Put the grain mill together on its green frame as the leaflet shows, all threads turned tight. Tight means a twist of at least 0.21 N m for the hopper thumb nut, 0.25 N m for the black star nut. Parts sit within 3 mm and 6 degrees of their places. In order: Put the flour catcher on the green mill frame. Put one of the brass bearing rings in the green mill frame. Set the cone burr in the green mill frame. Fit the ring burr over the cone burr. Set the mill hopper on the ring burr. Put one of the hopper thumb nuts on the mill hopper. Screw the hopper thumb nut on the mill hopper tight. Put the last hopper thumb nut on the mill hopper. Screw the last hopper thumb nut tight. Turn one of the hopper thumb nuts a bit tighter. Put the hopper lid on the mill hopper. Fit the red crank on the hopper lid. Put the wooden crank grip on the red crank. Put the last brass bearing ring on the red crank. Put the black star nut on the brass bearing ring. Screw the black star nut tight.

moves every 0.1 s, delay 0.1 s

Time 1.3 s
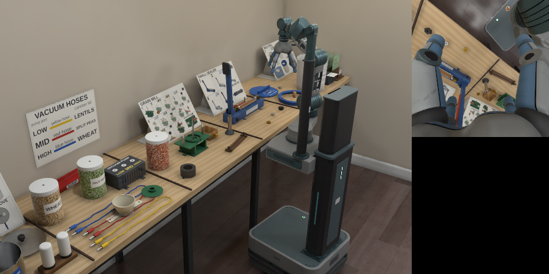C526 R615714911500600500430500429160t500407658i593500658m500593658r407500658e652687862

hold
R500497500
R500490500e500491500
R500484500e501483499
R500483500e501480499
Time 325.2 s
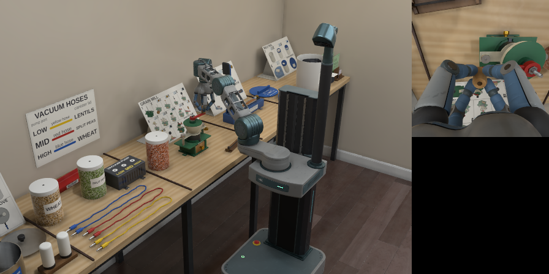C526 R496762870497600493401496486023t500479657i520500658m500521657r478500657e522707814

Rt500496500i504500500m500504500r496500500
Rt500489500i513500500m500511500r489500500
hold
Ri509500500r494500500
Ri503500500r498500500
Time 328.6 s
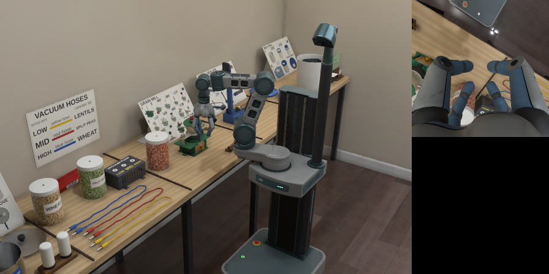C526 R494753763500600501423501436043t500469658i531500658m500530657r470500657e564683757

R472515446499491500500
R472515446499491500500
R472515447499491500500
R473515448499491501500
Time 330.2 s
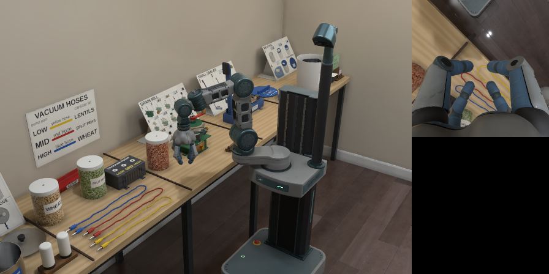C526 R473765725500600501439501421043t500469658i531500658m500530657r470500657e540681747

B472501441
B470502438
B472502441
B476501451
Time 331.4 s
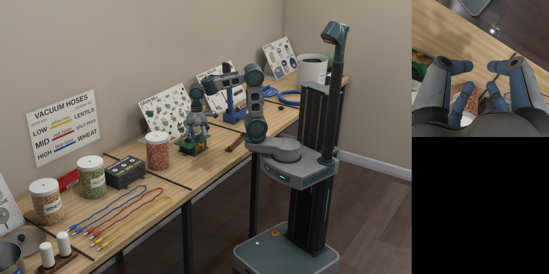C526 R491765777500600500421500439043t500469658i531500658m500530657r470500657e563681782

B443500500
B438500499
B434500499
B433500499
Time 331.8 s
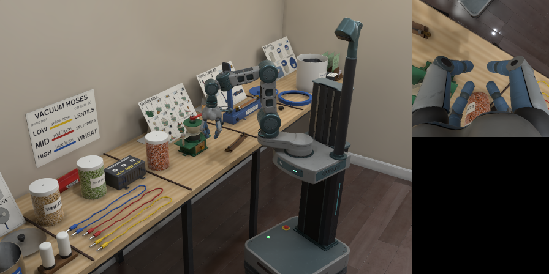C526 R512764793500600500421500439043t500469658i531500658m500530657r470500657e585681797

B434500499
B437500500
B441500500
B447500500
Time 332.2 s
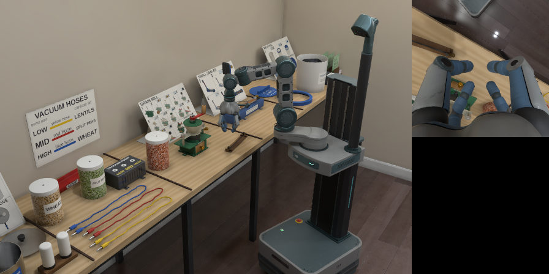C526 R535764810500600500420500439043t500469658i531500658m500530657r470500657e607681814

B455500499
B463500500
B473500500
B484500500
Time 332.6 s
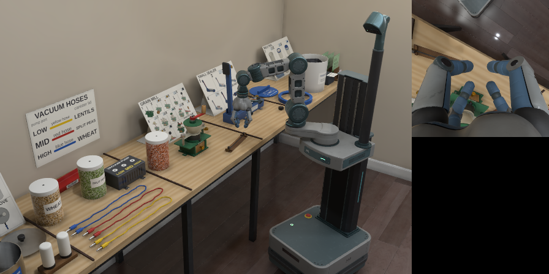C526 R551764821500600500420500439043t500469658i531500658m500530657r470500657e621681824

B494500499
B501500494
B504500485
B506500474
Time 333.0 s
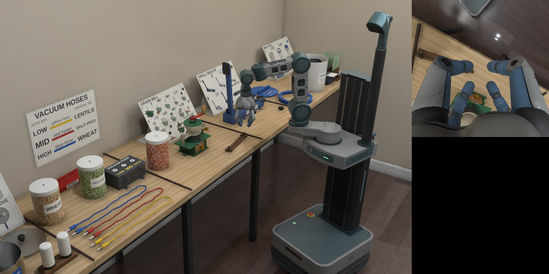C526 R552764823500600500420500440043t500469658i531500658m500530657r470500657e622681825

R500500501 B509500464
R500500501 B511500455
B513500447
B515499440
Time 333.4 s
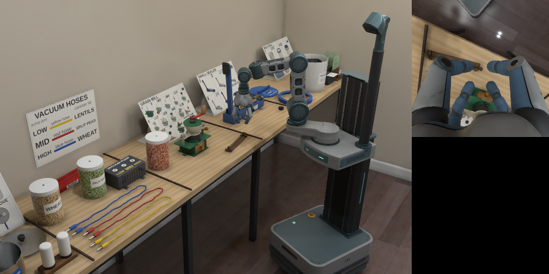C526 R550764836500600500413500450043t500469658i531500658m500530657r470500657e619681830

R500500501 B517499434
B518499429
R500500501 B518499425
B519499421
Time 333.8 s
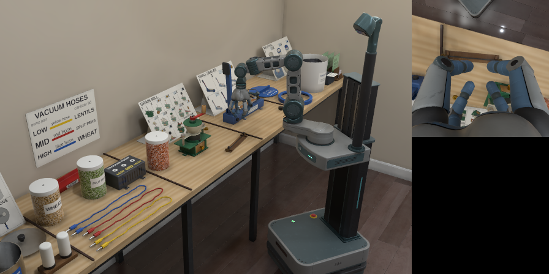C526 R549764858500600500405500469043t500469658i531500658m500530657r470500657e615681839

B520499419
B520499419
B520498419
B520498421
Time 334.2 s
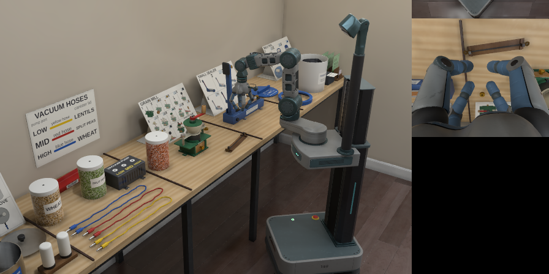C526 R554764884500600500400500492043t500469658i531500658m500530657r470500657e613681850

B519499425
B517499432
B516499436
B514499442
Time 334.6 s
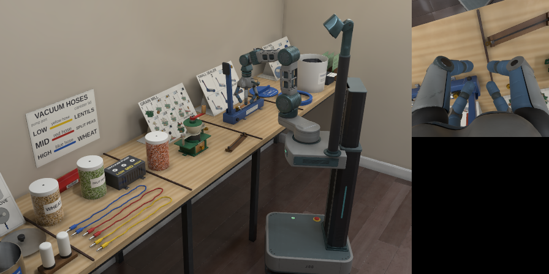C526 R564764907500600500401500515043t500469658i531500658m500530657r470500657e614681860

B512499451
R500500499 B510499460
B508499469
B506500479
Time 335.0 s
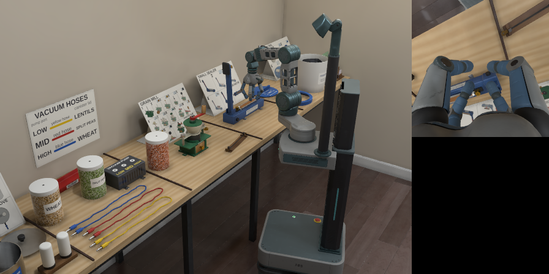C526 R573764920500600500404500529043t500469658i531500658m500530657r470500657e615681865

B503500489
R499499499
hold
hold
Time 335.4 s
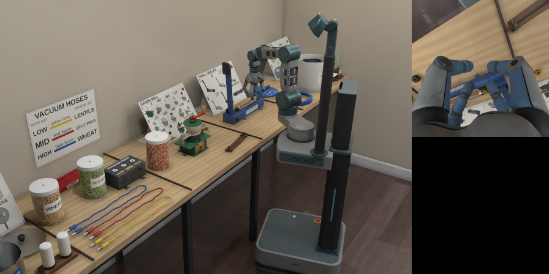C526 R574764922500600500405500532043t500469658i531500658m500530657r470500657e616681866

hold
hold
R503500490500499500500
R507500480500498500500
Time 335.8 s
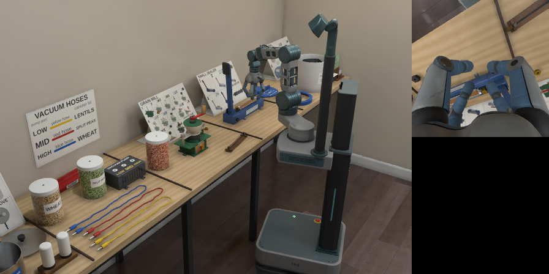C526 R575764921500600500405500531043t500469658i531500658m500530657r470500657e616681865

R511499469500497500500
R512499461500496500500
R502500452500494500500
R488500447499493500500
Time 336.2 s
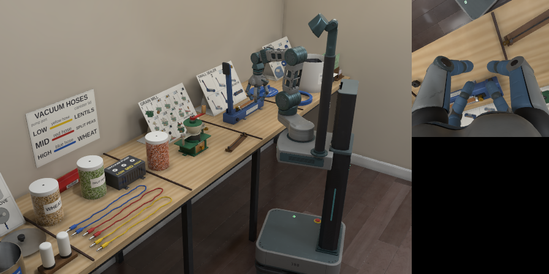C526 R578764905500600501403500525043t500469658i531500658m500530657r470500657e625682853

R472500450499493500500
R461501456499493500500
R452504465499493499500
R448509475499493500500
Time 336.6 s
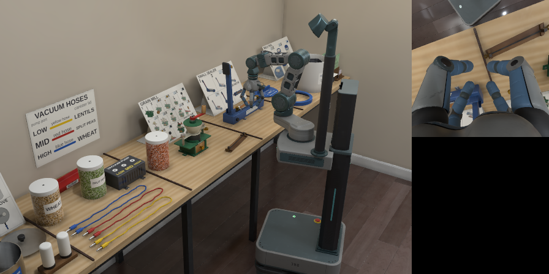C526 R563765886500600500401500515043t500469658i531500658m500530657r470500657e623683849

R447516495499493500500
R448521513500493501500
R449524525500493501500
R451524530500494501500
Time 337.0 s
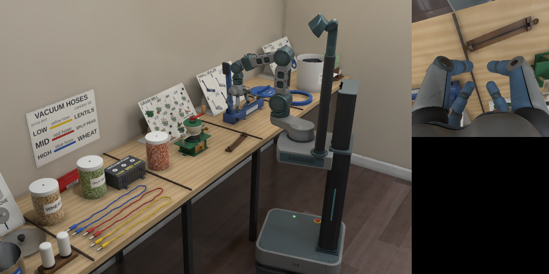C526 R542773889501600500400501505043t500469658i531500658m500530657r470500657e600681858

R452524531500494501500
R452525532500494501500
R452525532501494502500
R452525531501494502500
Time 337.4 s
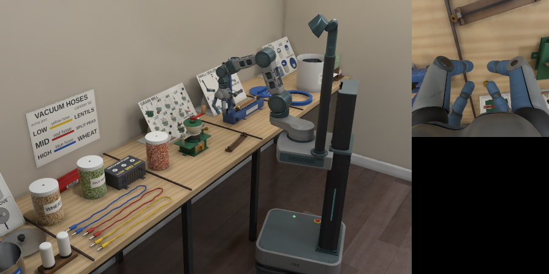C526 R521783901501600499400501496043t500469658i531500658m500530657r470500657e578688869

R453524530501494501500
R456523529501494501500
R463519525501495501500
R472514520501497502500
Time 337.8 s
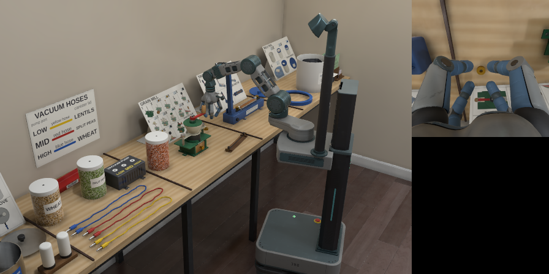C526 R503793912501600499401501488043t500469658i531500658m500530657r470500657e561702877

R484508513
hold
hold
hold
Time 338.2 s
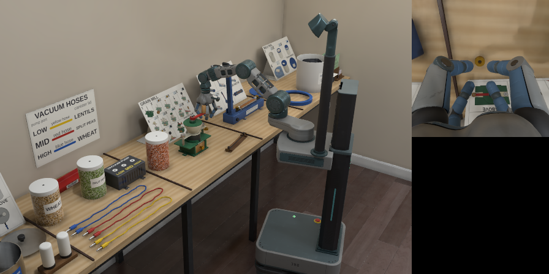C526 R499795915500600500401500487043t500469658i531500658m500530657r470500657e558707879

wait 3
R500500501
hold
R500499501
hold
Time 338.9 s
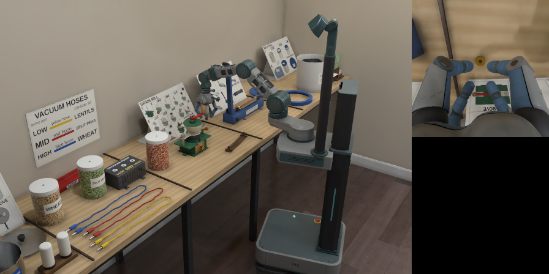C526 R499794915500600500401500487043t500469658i531500658m500530657r470500657e558707879

hold
hold
R500514500500499500500
R499527500
R499534500
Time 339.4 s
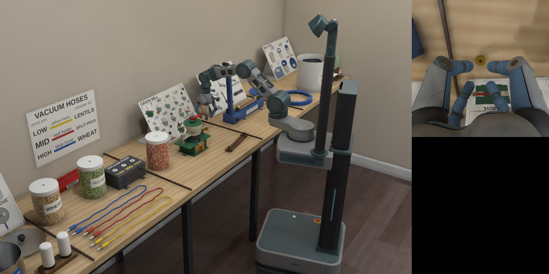C526 R499798915500600500401500486043t500469658i531500658m500530657r470500657e556709880

R499533500
R500530500500500500500
R500525500
R500518500
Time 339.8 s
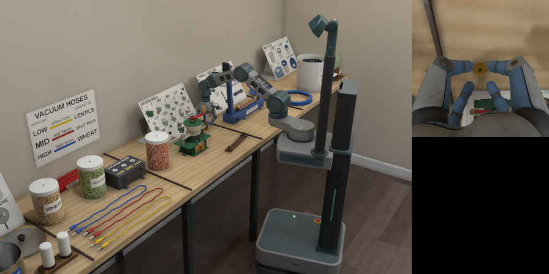C526 R499811915500600500401500486043t500469658i531500658m500530657r470500657e553714882

R500512500
R500507500
hold
Rr499500500
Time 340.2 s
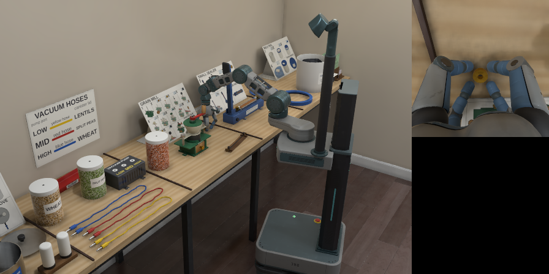C526 R499815915500600500401500486042t500469658i531500658m500530657r470500657e553715882

Rm500501500
Ri501500500
Rt500505500i495500500m500495500r504500500
Rm500496500
Rt500506500m500495500r504500500
Rt500506500i495500500m500495500r505500500
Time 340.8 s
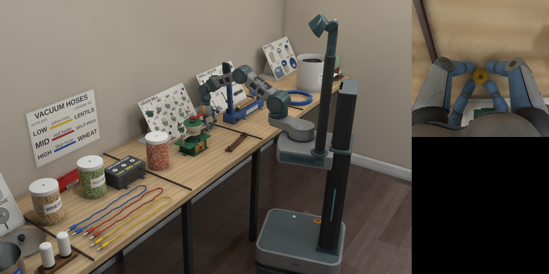C526 R499815915500600500401500486036t500472658i527500658m500527657r473500657e553716882

Rt500506500i495500500
Rt500506500i495500500m500495500r505500500
Rt500506500i495500500m500495500r505500500
Rt500501500i499500500m500499500r501500500
Rt500504498i494500498m500495498r505500498
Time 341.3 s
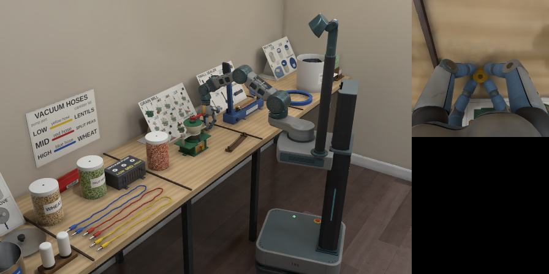C526 R499815915500600500401500486027t500477658i523500658m500523658r477500658e553715882

Rt500507496i490500495m500490495r509500495
Rt500508496i488500494m500489495r511500495
Ri489500495
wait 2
R500502500
R500501500
R500500500
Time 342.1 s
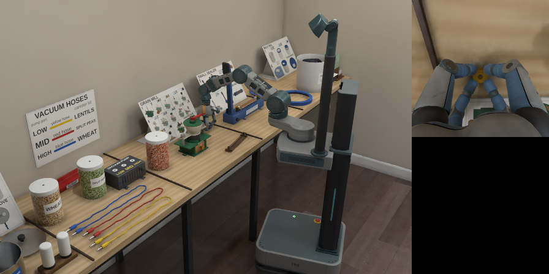C526 R499815915500600500401500486025t500478657i522500657m500522657r478500657e553715882

hold
R500499500
hold
R500498500
R500497500
